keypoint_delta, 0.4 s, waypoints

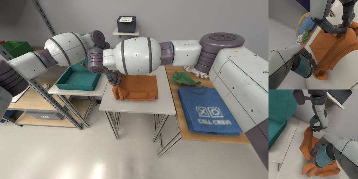R -126 462 472, 0 100 -5, 39 5 92, 0, tips 22 52 151, 30 71 154, 6 67 153. L -121 461 671, 0 92 39, -99 -7 15, 0, tips 22 -52 151, 31 -69 155, 6 -64 152. Base. Head 0 48. Camera 585, 0 74 67, 100 0 0

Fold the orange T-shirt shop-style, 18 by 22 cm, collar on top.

R474529494499502508499501508t503522490i499483494m500494497 L473529501500502494500502495t503478491i498518492m500503498 B500500500
